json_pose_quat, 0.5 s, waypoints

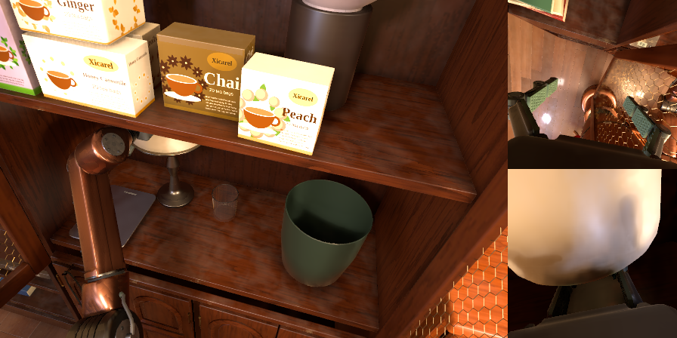R 995 -146 387, 100 0 3, 0 100 0, 52. L 561 249 449, 0 0 -100, 0 -100 0, 138. Camera 292 -523 798, 75 13 -65, 24 -97 8
{"right": {"position": [0.995, -0.146, 0.387], "rotation": [0.719, 0.000, 0.695, -0.003], "gripper": 0.052}, "left": {"position": [0.561, 0.249, 0.449], "rotation": [0.000, -1.000, 0.000, -0.002], "gripper": 0.138}}

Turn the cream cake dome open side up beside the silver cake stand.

{"right": {"position": [0.996, -0.146, 0.388], "rotation": [0.720, 0.000, 0.694, -0.002], "gripper": 0.006}, "left": {"rotation": [0.000, -1.000, 0.000, 0.000]}}
